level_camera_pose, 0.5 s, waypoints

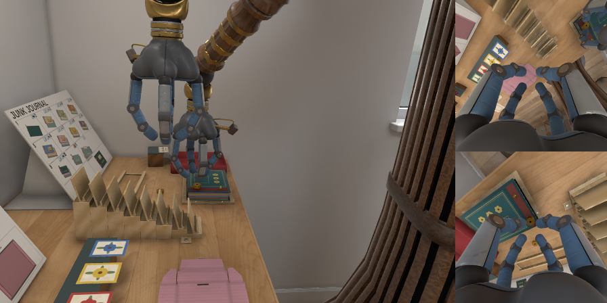R -73 339 856, 0 100 1, -93 0 -37, 35, tips 0 -28 179, 28 0 179, 0 28 178, -28 0 178. L -114 165 624, 0 100 0, -12 0 99, 36, tips 0 28 179, 28 0 179, 0 -28 178, -27 0 179. Base. Camera 434, 2 30 95, 100 -6 0
R482585464500600501407500463035t500500500i500500500m500500500r500500500 L471541406500600500488500599036t500500500i500500500m500500500r500500500 B500500500

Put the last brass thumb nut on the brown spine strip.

R471584467500600501476501403036m499500499 Li500500499
